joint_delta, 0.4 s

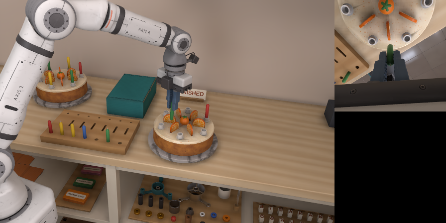R joints 36 26 88 0 67 -18, 513 -329 189, 0 1 -100, -32 -95 -1, 11. Torso joints 472. Base. Camera -398 -674 752, 80 32 -52, 39 -92 4

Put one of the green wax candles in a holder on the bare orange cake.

R543621299498577458489
